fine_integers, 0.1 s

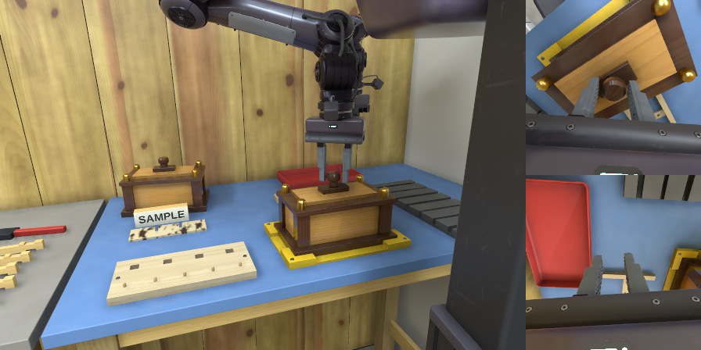R 524 -6 170, 0 0 -100, -95 -31 0, 27. L 249 118 144, 0 0 -100, 45 89 0, 36. Base. Camera -393 313 351, 95 -7 -29, -8 -100 -4
52395,-626,16987,-25431,18434,-10,2661,24889,11810,14395,-7322,-30538,8,3597,0,0,0

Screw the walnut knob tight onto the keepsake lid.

52386,-621,16969,-25432,18437,-14,2661,24880,11827,14437,-5038,-30989,27,1897,-2,0,2
